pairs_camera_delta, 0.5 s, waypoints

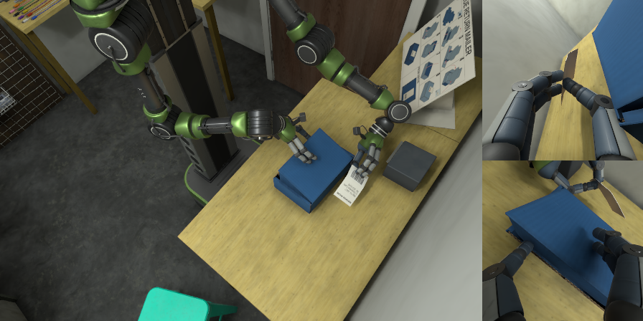R 229 -43 1133, 75 51 41, -8 69 -72, 89, tips 0 -54 145, 12 51 147, -12 53 146. L 380 37 1082, -44 83 -35, -41 16 90, 0, tips 0 8 145, 12 -6 146, -12 -5 146. Base. Camera 1913, -14 -50 -86

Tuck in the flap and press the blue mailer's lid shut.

R: position x=-7 y=-1 z=+13 rotation rx=+8.4 ry=-1.2 rz=-2.5 grip=-3 thumb thumb_x=+0 thumb_y=+1 thumb_z=+1 index index_x=+0 index_y=+0 index_z=+0 middle middle_x=+0 middle_y=-4 middle_z=+0 | L: position x=+0 y=+0 z=+0 rotation rx=+0.4 ry=+0.0 rz=-0.8 grip=+1 thumb thumb_x=+0 thumb_y=-7 thumb_z=-3 index index_x=+0 index_y=+8 index_z=-3 middle middle_x=+0 middle_y=+7 middle_z=-3 | base forward=+0 left=+0 turn_left=+0.0
